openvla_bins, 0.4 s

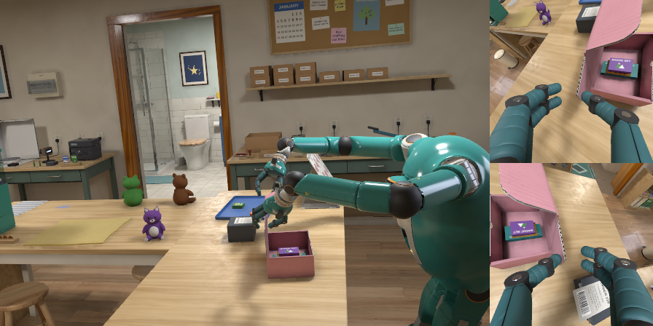R 81 121 1875, -39 83 -40, -92 -31 25, 29, tips 0 -24 146, 12 22 146, -12 22 147. L 64 195 1510, -34 58 74, 94 20 28, 29, tips 0 24 145, 12 -23 147, -12 -22 147. Base. Camera 732, -8 -98 -21

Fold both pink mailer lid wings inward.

131 152 114 129 128 130 58 128 128 128 128 128 128 128 128 128 131 144 152 129 127 130 58 128 128 128 128 128 128 128 128 128 128 128 128
